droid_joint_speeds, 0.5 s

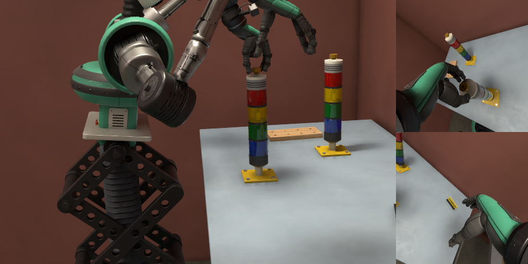R joints 30 73 29 120 82 -109 22, 379 -400 426, 0 0 -100, 100 0 0, 96, tips 15 -12 123, 21 106 124, 4 106 125, -13 107 122, -28 104 102. L joints 136 3 -99 103 96 -97 124, 393 -79 338, -1 -2 -100, -86 -50 1, 41, tips 15 -19 124, 24 -75 126, 6 -75 125, -10 -41 66, -22 -39 59. Torso joints 236. Base. Camera 32 -1574 580, 11 96 -27, 99 -13 -6

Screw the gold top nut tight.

[0.01, 0.01, 0.00, 0.00, 0.01, 0.00, 0.00, 0.00, 0.000, 0.000, 0.000, 0.000, 0.000, 0.000, 0.000, 0.000, 0.000, 0.000, 0.000, 0.000, 0.000, 0.000, 0.000, -0.13, -0.38, -0.09, -0.73, 0.56, -0.54, 1.02, 0.57, 0.000, 0.000, 0.000, 0.000, 0.000, 0.000, 0.000, 0.000, 0.000, 0.000, 0.000, 0.000, 0.000, 0.000, 0.000, -0.001, 0.000, 0.000, 0.000]
